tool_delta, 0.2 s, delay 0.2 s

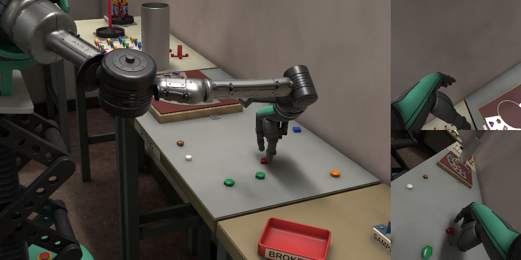R 172 533 1038, 0 100 2, -22 -2 98, 18, tips 15 24 124, 15 71 125, 6 43 74, -10 40 66, -22 39 60. L 19 192 1538, 0 100 0, -92 0 -39, 96, tips 15 12 123, 21 -106 124, 4 -106 125, -13 -107 122, -28 -104 102. Base. Camera 563, 1 42 91, 100 -3 0

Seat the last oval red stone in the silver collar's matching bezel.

R500500515500500495489t500508500i500492500m500500500r500500500l500500500 B500500500
